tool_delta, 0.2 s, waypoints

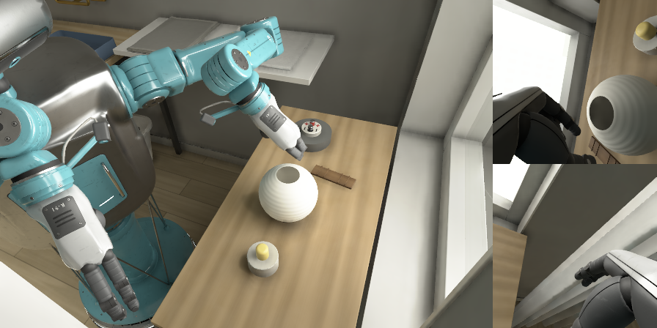R -218 405 207, 0 100 0, 54 0 -84, 96, tips 15 -12 123, 21 106 124, 4 106 125. L 50 476 504, 25 88 40, -68 -14 72, 18, tips 15 -23 125, 15 -70 125, 6 -43 74. Base. Camera 640, -6 71 70, 100 9 0

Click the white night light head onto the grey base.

R500500500 L583457459511520519501t500501500i500500500m500500499 B500500500
